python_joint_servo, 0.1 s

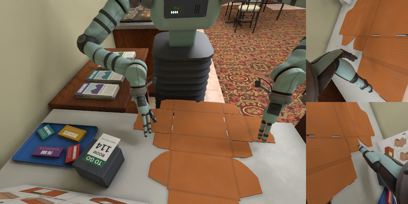R joints 38 48 -59 108 55 -82 68, 428 -179 823, -15 -18 -97, 93 32 -20, 25, tips 50 86 63, 22 119 83, 3 129 86. L joints 67 67 -99 98 62 -36 46, 468 294 826, -11 20 -97, -85 50 20, 81, tips 13 10 103, 17 -85 105, 3 -90 105. Torso joints 309. Base. Camera 894 -72 1324, -75 -9 -66, -7 100 -6
right.servo_j([0.666, 0.846, -1.030, 1.886, 0.954, -1.425, 1.189])
right.gripper.move(0.025)
right.move_thumb(0.050, 0.086, 0.063)
right.move_index(0.022, 0.119, 0.083)
right.move_middle(0.003, 0.129, 0.086)
left.servo_j([1.172, 1.162, -1.726, 1.707, 1.081, -0.627, 0.803])
left.gripper.move(0.081)
left.move_thumb(0.013, 0.010, 0.103)
left.move_index(0.017, -0.085, 0.105)
left.move_middle(0.003, -0.090, 0.105)
torso.move(0.309)
base.move(0.000, 0.000, 0.000)

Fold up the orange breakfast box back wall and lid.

right.servo_j([0.649, 0.889, -1.028, 1.832, 0.922, -1.173, 0.947])
right.move_thumb(0.046, 0.087, 0.063)
right.move_index(0.023, 0.122, 0.080)
right.move_middle(0.003, 0.129, 0.085)
left.servo_j([1.112, 1.173, -1.686, 1.820, 0.909, -0.611, 0.818])
left.move_index(0.018, -0.089, 0.104)
left.move_middle(0.003, -0.089, 0.105)
